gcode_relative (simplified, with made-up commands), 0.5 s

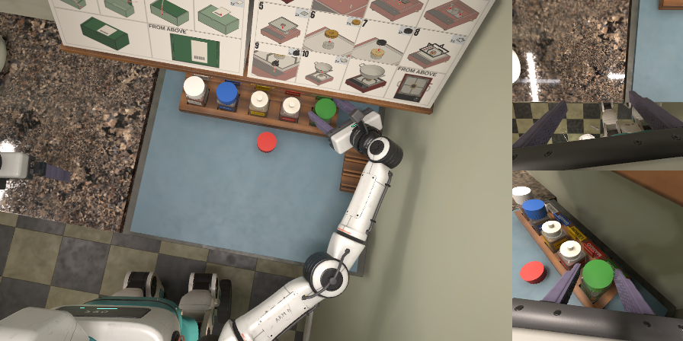R 663 -517 133, 60 39 -69, 55 -84 0, 69. L 440 175 279, 0 0 -100, 0 -100 0, 128. Base. Camera 332 -328 1158, 15 0 -99, 2 -100 1

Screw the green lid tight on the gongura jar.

T1 G91 G1 X-0.2 Y0.2 Z-0.3 A0.0 B0.0 C-0.6 S47.1
